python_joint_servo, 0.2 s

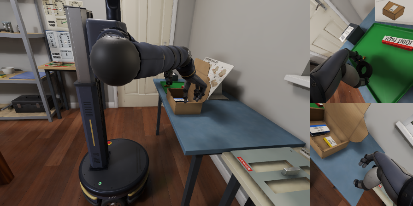R joints 83 86 -88 138 64 -57 40, 411 -270 915, 0 0 -100, 94 34 0, 46, tips 15 16 124, 23 78 125, 7 78 125, -10 40 66, -21 39 60. L joints 57 54 -75 120 40 -115 130, 448 304 814, 0 0 -100, -31 -95 -1, 49, tips 15 -13 124, 24 -78 125, 6 -77 125, -10 -41 58, -21 -41 52. Torso joints 632. Base. Camera 148 -846 1182, 14 89 -44, 99 -13 6
right.servo_j([1.442, 1.500, -1.531, 2.407, 1.111, -0.986, 0.690])
right.gripper.move(0.046)
right.move_thumb(0.015, 0.016, 0.124)
right.move_index(0.023, 0.078, 0.125)
right.move_middle(0.007, 0.078, 0.125)
right.move_ring(-0.010, 0.040, 0.066)
right.move_little(-0.021, 0.039, 0.060)
left.servo_j([0.989, 0.937, -1.307, 2.100, 0.690, -2.006, 2.272])
left.gripper.move(0.049)
left.move_thumb(0.015, -0.013, 0.124)
left.move_index(0.024, -0.078, 0.125)
left.move_middle(0.006, -0.077, 0.125)
left.move_ring(-0.010, -0.041, 0.058)
left.move_little(-0.021, -0.041, 0.052)
torso.move(0.632)
base.move(0.000, 0.000, 0.000)

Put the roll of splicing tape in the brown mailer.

right.servo_j([1.442, 1.501, -1.531, 2.405, 1.115, -0.985, 0.686])
left.servo_j([1.270, 0.888, -1.529, 2.133, 0.882, -2.015, 2.398])
left.gripper.move(0.034)
left.move_thumb(0.016, -0.031, 0.122)
left.move_index(0.023, -0.069, 0.124)
left.move_middle(0.006, -0.068, 0.123)
left.move_ring(-0.010, -0.041, 0.057)
left.move_little(-0.021, -0.041, 0.051)
